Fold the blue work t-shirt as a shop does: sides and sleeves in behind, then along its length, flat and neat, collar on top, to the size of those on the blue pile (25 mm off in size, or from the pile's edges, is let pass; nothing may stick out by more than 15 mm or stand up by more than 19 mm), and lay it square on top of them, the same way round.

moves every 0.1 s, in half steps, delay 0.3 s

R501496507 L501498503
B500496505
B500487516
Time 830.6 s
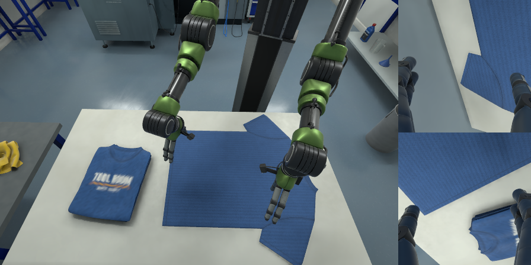C555 R476670354500600500459500409126t500425646i512574647m488574647e499583414 L562666296480588456536548580126t500575645i512426647m488426647e602603385

B500473533
R499496508 B500460548
B501449561
B502442569
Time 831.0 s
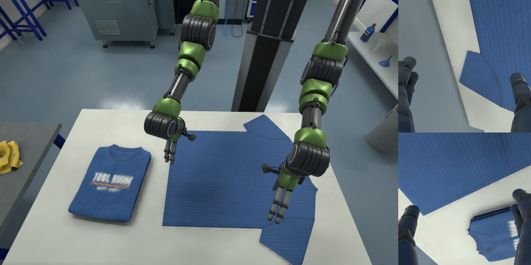C555 R478670352500600501461501408126t500425646i512574647m488574647e498583413 L565666296481588456534548581126t500575645i512426647m488426647e602603386

B503439573
B502440573
B502445568
B502452559
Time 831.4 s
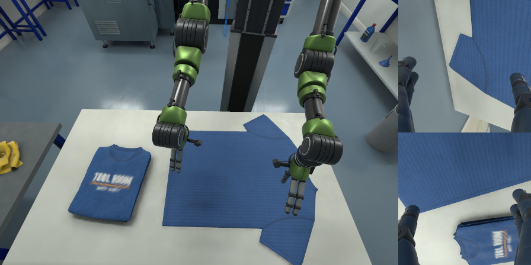C555 R482670343500600500478500402126t500425646i512574647m488574647e493583407 L578666303490588453519548586126t500575645i512426647m488426647e600603397

B501463546
B500475530
B500489513
hold
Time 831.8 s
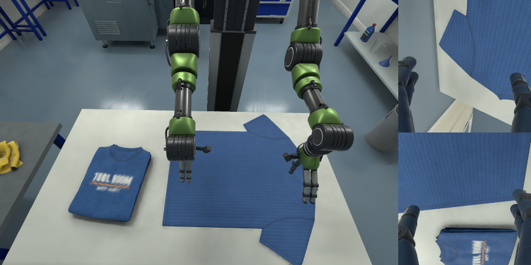C555 R489670334500600501496501400126t500425646i512574647m488574647e488582398 L590666312498588452504548588126t500575645i512426647m488426647e595603409

hold
hold
hold
hold
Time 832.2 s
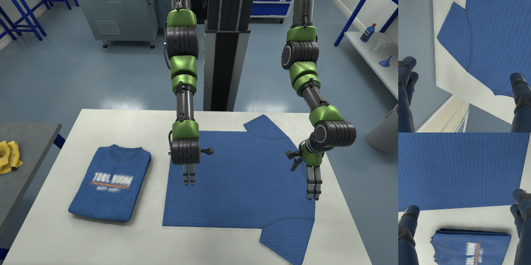C555 R491670332500600501500501400126t500425646i512574647m488574647e487583395 L593666314500588452500548588126t500575645i512426647m488426647e593603412

hold
R495498507498502499500t500508500i500492500m500492500 L498498506498498499500t500491500i500509500m500509500
R495500507497504501500t500512500i500488500m500488500 L501498509497496501500t500488500i500512500m500512500
R493504506496508505500t500511500i500489500m500489500 L502500516496492500500t500489500i500511500m500511500
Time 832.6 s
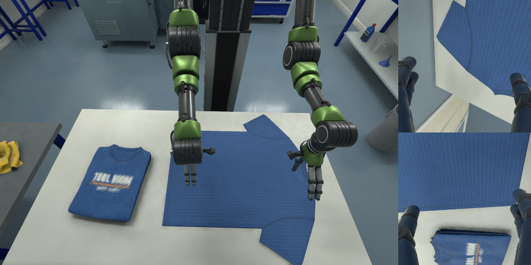C555 R492670332500600501500501400126t500425646i512574647m488574647e487583395 L594666314500588452500548588126t500575645i512426647m488426647e593603412

R487508505493512506500t500510499i500490499m500490499 L500500524496488500500t500489499i500511499m500511499
R479516504490518509500t500511500i500489500m500489500 L499498532494482499500t500489500i500511500m500511500
R471520503489522510500t500511500i500489500m500489500 L498498540492476499500t500489500i500511500m500511500
R464526502486528513500t500512500i500488500m500488500 L496498549492468499500t500488500i500512500m500512500
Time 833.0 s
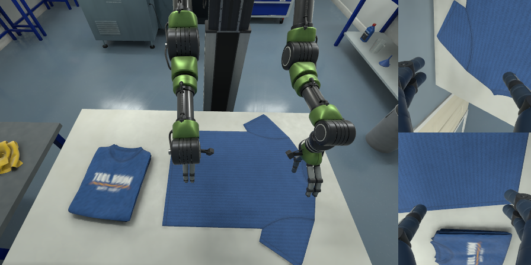C555 R490670332499600499498499400108t500437646i512562647m488562647e487584396 L593666315501587451498549587108t500563646i512438647m488438647e593605413

R459528504485534515500t500511500i500489500m500489500 L497500558490462498500t500489500i500512500m500512500
R456530507482538516500t500511500i500489500m500489500 L499500563489458500500t500489500i500512500m500512500
R455530509482542516500t500511500i500488500m500488500 L499500567488456502500t500488500i500512500m500512500
R453530512480544515500t500512500i500488500m500488500 L498498569488454502500t500488500i500512500m500512500
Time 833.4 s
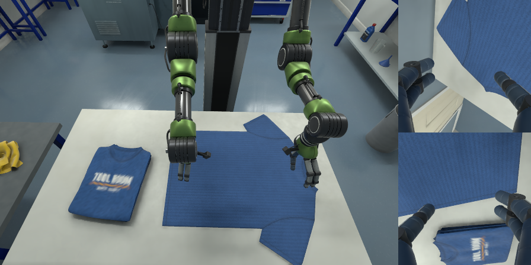C555 R486674331493600494486493401081t500450646i512548647m488548647e485589399 L593666321508585448487552584081t500550646i512452647m488452647e593610421

R452528514480544515500t500512500i500488500m500488500 L498498569488454502500t500488500i500512500m500512500
R453528519481546514500t500504499i500497499m500497499 L498500569488454502500t500496499i500503499m500503499
R454524521481546514500t500513497i500490498m500490498 L497500568488454503500t500487497i500510498m500510498
R454522526484546513500t500504499i500497499m500497499 L497500568489454504500t500496499i500503499m500503499
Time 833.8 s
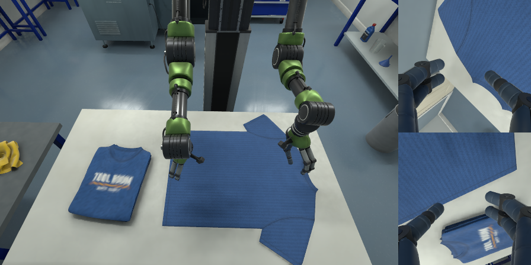C555 R479679332482598487466482408054t500464646i512535647m488535647e483597405 L593666330521582447468557575053t500536646i512466647m488466647e592617432

R454520530484546513500t500514497i500489498m500489498 L497500568489452506500t500487497i500510498m500510498
R458518532484548511500t500498501i500500501m500500501 L499500567491452507500t500503501i500499501m500499501
R461516535483548508500 L498500569491452507500
R464514539483548508500 L499500567491452507500
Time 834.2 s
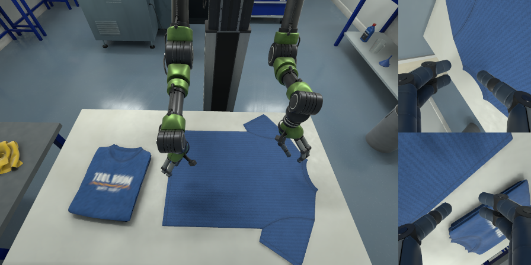C555 R471683335471594484446470421037t500473644i512527646m488527646e481604413 L593666341532579448450561562036t500526644i512473645m488473645e591622443

R464512543484548506500 L499500567490452509500t500503501
R467510547484550506500i500501500m500501500 L499500567490454509500
R469508547485550504500 L499498567492454509500
R471506551485550504500 L499498567491454511500
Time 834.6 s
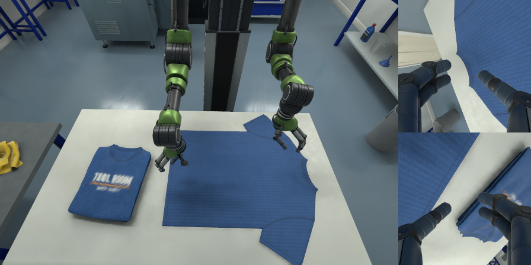C555 R465686340463591485430461440038t500472645i512527646m488527646e479611422 L593666351542578454434561543038t500528645i512473646m488473646e591625453

R473504552486550503500 L499498567493452512500
R476502555486550503500 L501500568493452512500
R478502556487550501500 L501500568493452512500
R481500559487550499500 L501500568492454514500
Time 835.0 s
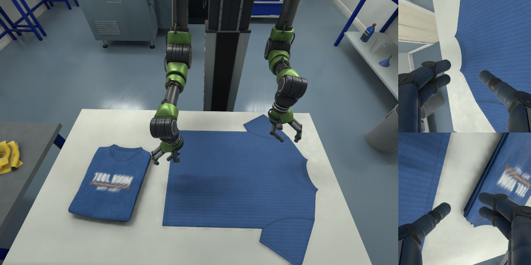C555 R460687347457589488418456464039t500472645i512528646m488528646e478617431 L593666361549578462422559522039t500529645i512473646m488473646e591627462

R485498559487550499500 L499498567492454514500
R487496560488550497500 L500498565491454516500
R491494561486550496500 L502498566493454517500
R493492562487550494500 L502500566493454517500
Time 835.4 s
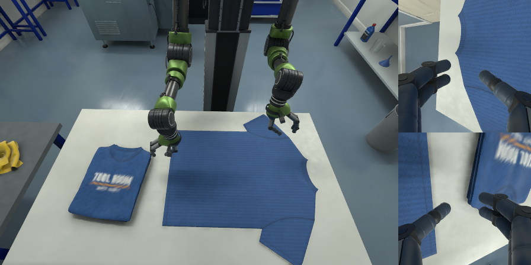C555 R456687355454589494412454490039t500472645i512528646m488528646e478621441 L593666372552581471416554499039t500529645i512473646m488473646e593628471

R496492564487550494500 L502500566493454517500
R499488563488550493500 L501500568494454519500
R501488564488550493500 L501498568494454519500
R505484563487548490500 L503498569493454521500
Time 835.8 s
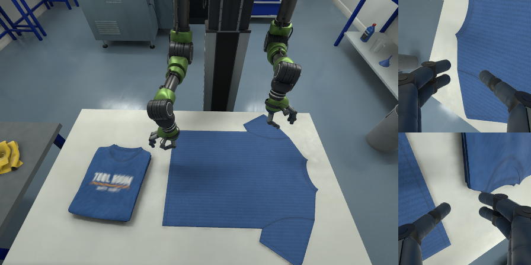C555 R454687365455589500412456517039t500472645i512528646m488528646e479625451 L593666382551584481415546476039t500529645i512473646m488473646e594628480

R508484562488548488500 L504498567493454521500
R511480561488548488500 L504498567493454521500
R513478560488548486500 L502498566495456522500
R516476559487548486500 L501498568495456522500
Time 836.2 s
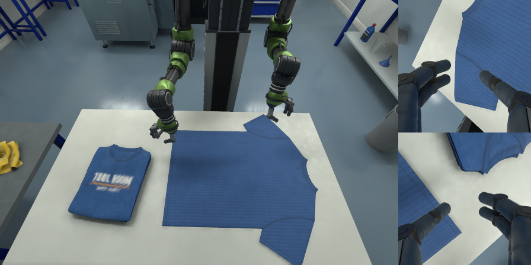C555 R455685374460592506418462543039t500472645i512528646m488528646e480627462 L593666392545589490419536453039t500529645i512473646m488473646e596627489

R518474558487548486500 L501500568494456524500
R518470558487548484500 L503498569493456525500
R522466555486546483500 L503500569493458525500
R525464554486546481500 L504498567493458525500
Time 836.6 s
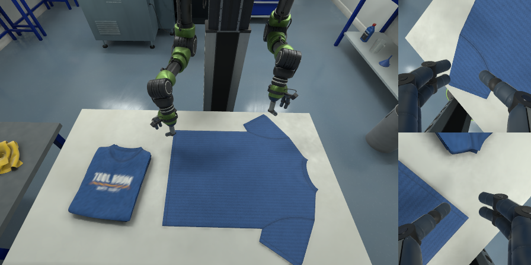C555 R457682383469595508430471565039t500472645i512528646m488528646e482628473 L593666403536593497429525434039t500529645i512473646m488473646e596625499

R525462552487544479500 L504500567495458526500
R527460549487544479500 L504498567495458526500
R527460544487542479500 L503500564495462526500
R526462540488536482500 L503498558494466524500
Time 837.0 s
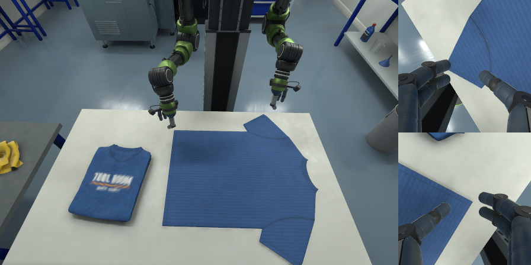C555 R461677392480598508446483583039t500472645i512528646m488528646e485628483 L593666413523597500444514419039t500529645i512473646m488473646e596621511

R522464534490532483500 L502500551496470520500
R519468528491526485500 L501500542497474518500
R515474520492520488500 L501500533498480514500
R512482514495514491500 L501500522498486510500
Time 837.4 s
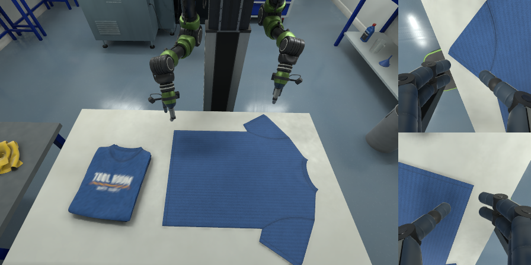C555 R465671399492600504464493593039t500472645i512528646m488528646e488626493 L594666423509600501460504408039t500529645i512473646m488473646e591615523

R509488510496510494500 L502500516499490506500
L501500509498494504500
hold
L501500503
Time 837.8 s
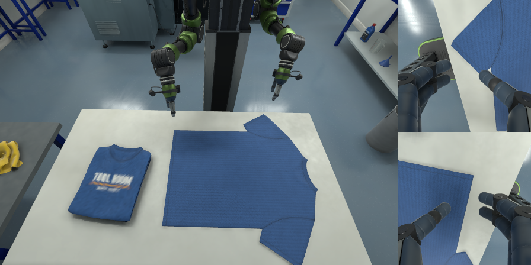C555 R467667402499600501475499597039t500472645i512528646m488528646e491625498 L593666428501600500470501405039t500529645i512473646m488473646e586611529

hold
hold
hold
hold
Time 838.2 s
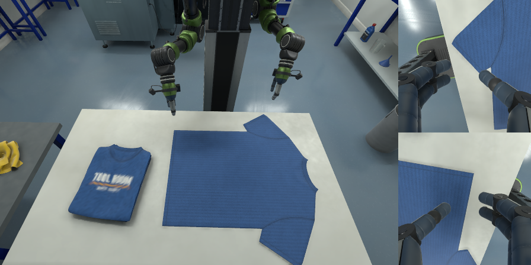C555 R468666402500600500476500597039t500472645i512528646m488528646e491625500 L594666429500600500472500404039t500529645i512473646m488473646e584610531

hold
R500498500
L502500501
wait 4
R500508500e500508500 L500506500e500508500
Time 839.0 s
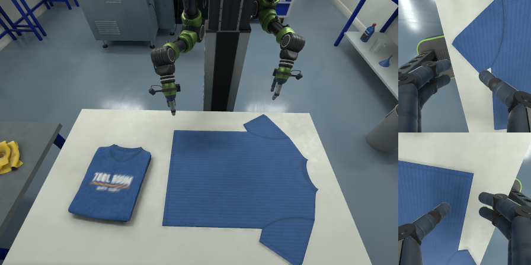C555 R468666402500600500476500597039t500472645i512528646m488528646e491625500 L594666429500600500472500404039t500529645i512473646m488473646e584610531

R500522500e500522500 L500520500e500522500
R500540500e500538500 L500538500e500540500
R502556501e500550500 L500556500e498552499
R502566501e501556503 L500568500e498558499
R501568503e501558503 L500570500e498560499
R499564502e502560501 L500564500e500560500
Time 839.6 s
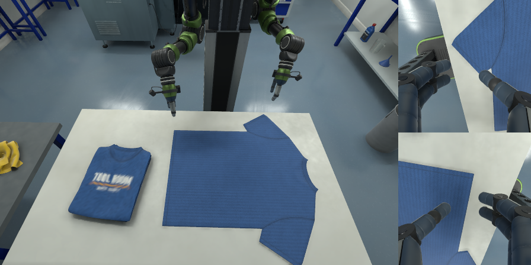C555 R468669402500600500476500597039t500472645i512528646m488528646e491627500 L594669429500600500472500404039t500529645i512473646m488473646e584612531

R499562502e500560500 L500562500e500560500
R500558500e500560500 L500558500e500560500
R500558500e500560500 L500558500e500560500
R500558500e500560500 L500558500e500560500
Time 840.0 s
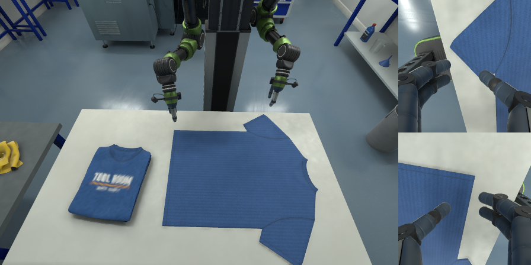C555 R468679402500600500476500597039t500472645i512528646m488528646e491636500 L594679429500600500472500404039t500529645i512473646m488473646e584621531

R500558500e500560500 L499558502e498560499
R500554500e501560498 L501554503e498560499
R500542500e499556497 L501542503e498556499
R500526500 L500526500
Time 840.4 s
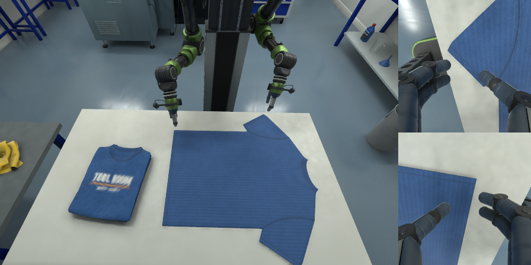C555 R468689402500600500476500597039t500472645i512528646m488528646e491645500 L594689429500600500472500404039t500529645i512473646m488473646e584631531

L500512500
hold
hold
hold
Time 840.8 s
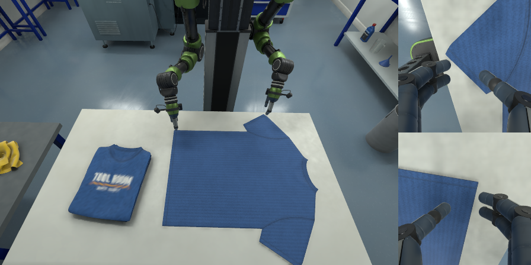C555 R468696402500600500476500597039t500472645i512528646m488528646e491654500 L594696429500600500472500404039t500529645i512473646m488473646e583639531

hold
R500504500 L500504500
R502508501 L500508500
R502518501 L500510500
R502526501502500501500 L500510500
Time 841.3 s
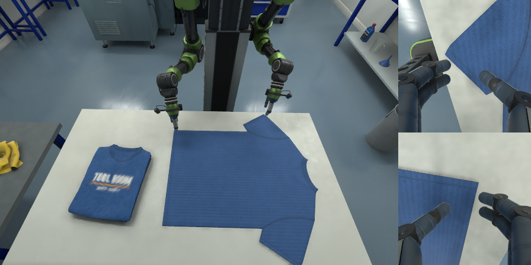C555 R468696402500600500476500597039t500472645i512528646m488528646e491655500 L594696429500600500472500404039t500529645i512473646m488473646e584640531

R502524501
hold
hold
hold
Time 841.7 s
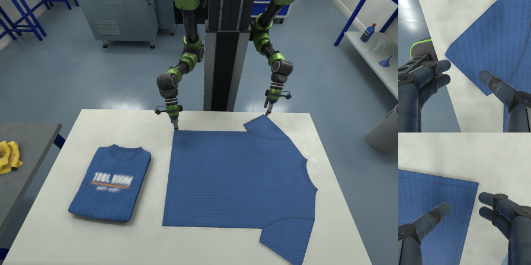C555 R468698402500600500476500597039t500472645i512528646m488528646e491654500 L594698429500600500472500404039t500529645i512473646m488473646e584640531

L502500501
hold
hold
R500502500 L500504500
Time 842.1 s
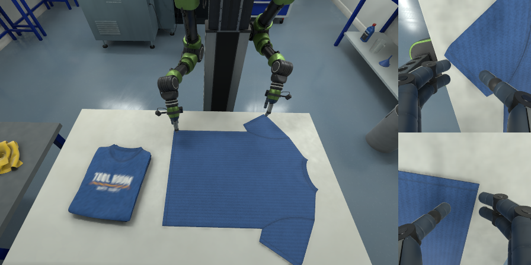C555 R468700402500600501476499597039t500472645i512528646m488528646e491654500 L594698429500600500472500404039t500529645i512473646m488473646e584640531

R501504498 L500506500
hold
hold
R500502500
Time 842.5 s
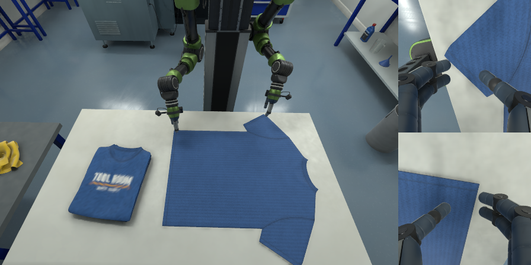C555 R468701402500600501476499597039t500472645i512528646m488528646e491654500 L594698429500600500472500404039t500529645i512473646m488473646e583640531

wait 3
R500502500 L500502500
R500504500 L500504500
hold
hold
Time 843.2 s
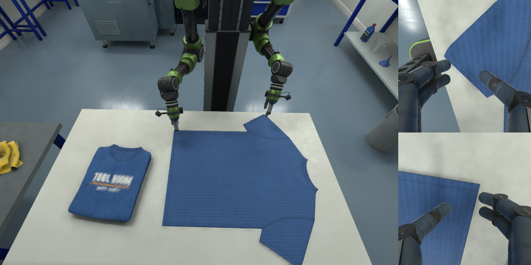C555 R468701402500600501476499597039t500472645i512528646m488528646e491655500 L594699429500600500472500404039t500529645i512473646m488473646e583640531

L500502500
hold
hold
hold
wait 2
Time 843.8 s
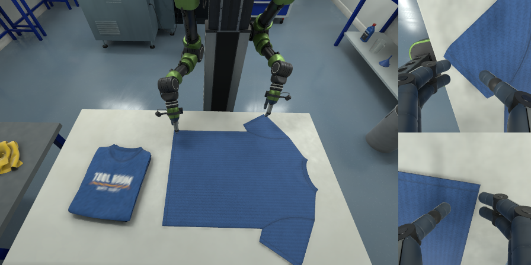C555 R468702402500600501476499597039t500472645i512528646m488528646e491655500 L594700429500600500472500404039t500529645i512473646m488473646e583640530

B496500500
B485500500
B474500500
R501496509 L501496509500500500500 B471500500
R502496512498500499500 B481500500
hold
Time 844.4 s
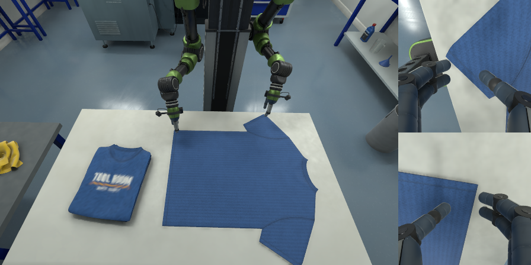C555 R468702404500600501476499597039t500472645i512528646m488528646e491655502 L594700431500600500472500404039t500529645i512473646m488473646e584640533

R500504489
hold
hold
hold
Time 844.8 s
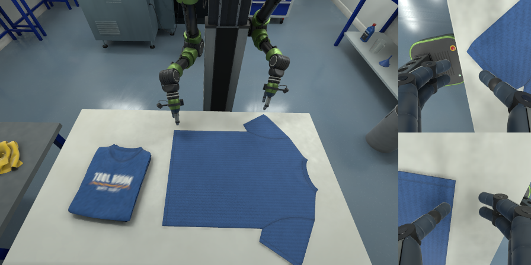C555 R468701414500600500476500597039t500472645i512528646m488528646e491654511 L594699441500600499472499404039t500529645i512473646m488473646e584640541

hold
hold
R500500500
hold
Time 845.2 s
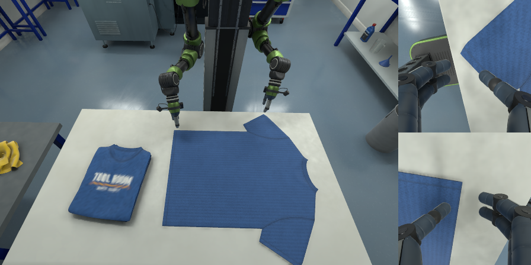C555 R468702411500600501476499597039t500472645i512528646m488528646e491654510 L594700438500600500472500404039t500529645i512473646m488473646e584640540

hold
hold
hold
hold
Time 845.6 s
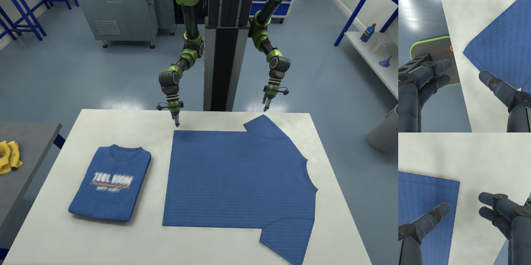C555 R468702412500600500476500597039t500472645i512528646m488528646e491654510 L594699439500600500472500404039t500529645i512473646m488473646e584640540

R501502498 L500502500
R500506496 L500508496
R500512489 L500516489
R503520484 L501522483
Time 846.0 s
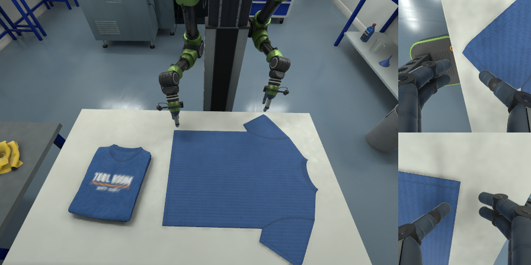C555 R468702412500600500476500597039t500472645i512528646m488528646e491654510 L594699439500600500472500404039t500529645i512473646m488473646e584640540

R502524479502500501500 L502530481502500501500
R503528477 L502534479
R502530475 L501536477
R502532475 L501536477
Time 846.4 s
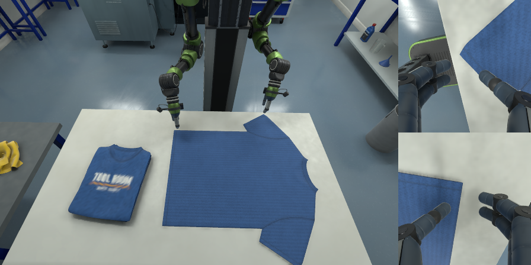C555 R468704410500600501476499597039t500472645i512528646m488528646e491655509 L594702437500600500472500404039t500529645i512473646m488473646e584641539

R502532475 L502538475502500501500
R504530476500500500500 L501536477
R503530477 L501536477
R503526477502500501500 L501532478
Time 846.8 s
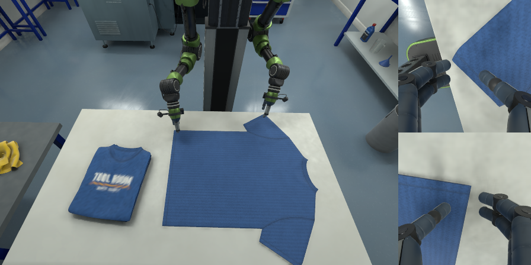C555 R469709406500600502476498597039t500472645i512528646m488528646e489656506 L594707433500600501472501404039t500529645i512473646m488473646e585644535

R501522483 L501526483501500498500
R503516488 L501518487
hold
hold
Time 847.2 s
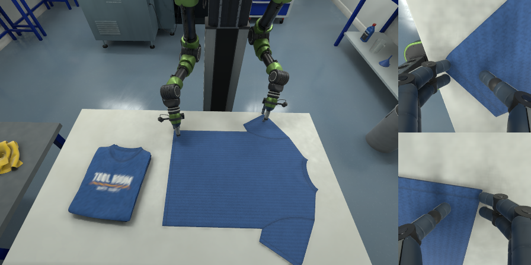C555 R469713403500600502476498597039t500472645i512528646m488528646e487656502 L594713430500600502472502404039t500529645i512473646m488473646e586646531

R500500500
hold
hold
R500502500 L500504500
R500504500 L500506500
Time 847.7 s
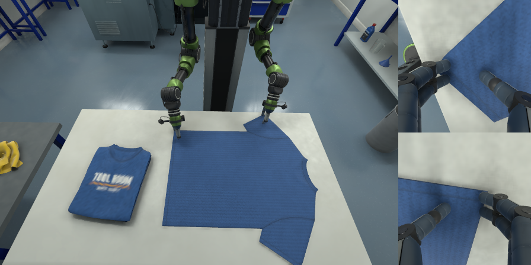C555 R469715402500600503476497597039t500472645i512528646m488528646e487657501 L595715429500600502472502404039t500529645i512473646m488473646e587647529

R500506500
hold
L501504503
Rt500499501
hold
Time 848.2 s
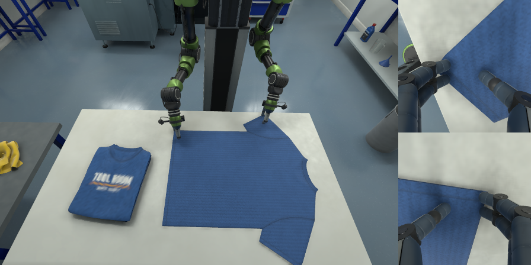C555 R469715401500600502476497597039t500472645i512528646m488528646e487657501 L594715428500600502472502404039t500528645i512473646m488472646e587647529

L499504502502500501500t500501501
hold
Rt500498500
Lm500499501
R499504502 L501508503m500499500
R499506502t500498501i500501501 L501510503
Lt500502501
hold
R502508501
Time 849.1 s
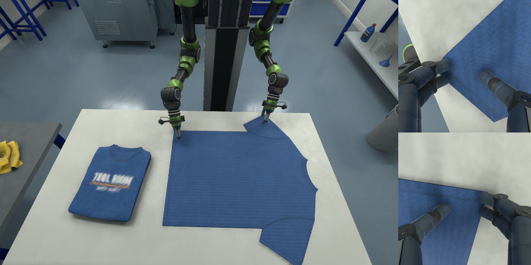C555 R469715401500600502476498597039t500471645i512528646m488528646e487657501 L594715428500600502472502404039t500528645i512473646m488472647e587647529

hold
hold
hold
R499504502t500505500i500495500m500495500 L499506502t500495500i500505500m500504500
L499504502
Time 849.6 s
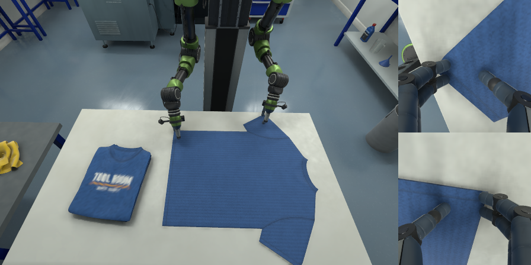C555 R469715401499600502476498597039t500471646i512528647m488528646e487657501 L594715428500600501472501404039t500528646i512472646m488472646e587647529

R499502502t500505500i500495500 Lm500504500
Rt500505500i500495500m500495500 L501504503t500495500i500504500m500504500
R501502503t500505500i500495500m500495500 Lt500495500i500504500m500504500
Rt500505500i500495500 Lt500495500i500504500m500504500
Rt500505500i500495500m500495500 Lt500495500i500504500m500504500
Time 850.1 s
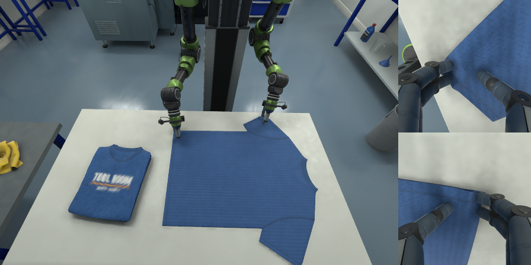C555 R469715401499600502476498597031t500475646i512523647m488523646e487657501 L594715428500600502472502404031t500525645i512477646m488476646e587647529

Rt500505500i500495500m500495500 Lt500495500i500504500m500504500
Rt500505500i500495500 Lt500495500i500504500m500504500
Rt500505500i500495500m500495500 Lt500495500i500504500m500504500
Rt500505500i500495500m500495500 Lt500496500i500504500m500504500
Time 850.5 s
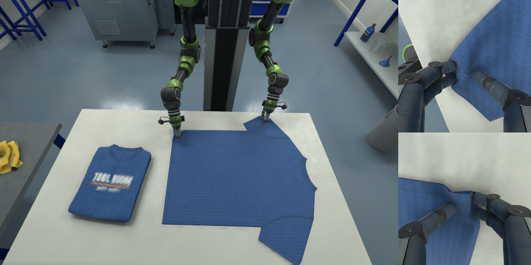C555 R469715401500600502476498597020t500481646i512518647m488518646e487657501 L594715428500600502472502404022t500520645i512481646m488480646e587647529

Rt500505500i500495500m500495500 Lt500496500i500505500m500504500
Rt500505500i500495500m500495500 Lt500496500m500504500
Rt500506500i500495500m500495500 Lt500496500i500505500m500504500
Rt500506500i500495500m500495500 Lt500496500i500505500m500504500
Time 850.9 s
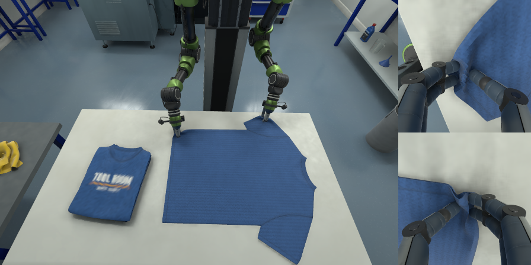C555 R469715401500600502476498597010t500486646i512512647m488513647e487657501 L594715428500600502472502404013t500515645i512485646m488484646e587647529

Rt500506500i500495500m500494500 Lt500496500i500505500m500504500
Rt500501499i500494499m500494499 Lt500496500i500505500m500504500
Ri500493499m500492499 Lt500496500i500505500m500504500
Ri500492499m500492499 Lt500496500i500505500m500504500
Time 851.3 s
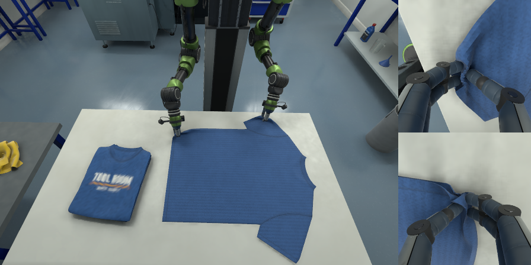C555 R469715401500600502476498597002t500490647i512509647m488509647e487657501 L594715428500600502472502404004t500511645i512491647m488489646e587647529

Rt500503499i500495499m500495499 Lt500495500i500505500m500504500
Rt500508498i500496498m500496498 Lt500500499i500506499m500504500
Rt500512496i500494497m500493496 Lt500500499m500505500
Rt500513495i500493496m500492496 Li500502499m500505500
